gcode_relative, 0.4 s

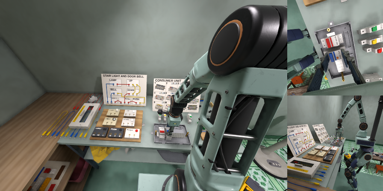R 364 -20 82, 1 0 -100, 100 -1 1, 44. Base. Camera 5 139 696, 76 4 -65, 5 -100 0

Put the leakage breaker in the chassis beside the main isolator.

G91 G1 X0.8 Y7.2 Z-7.3 A0.0 B0.0 C0.0 S32.5
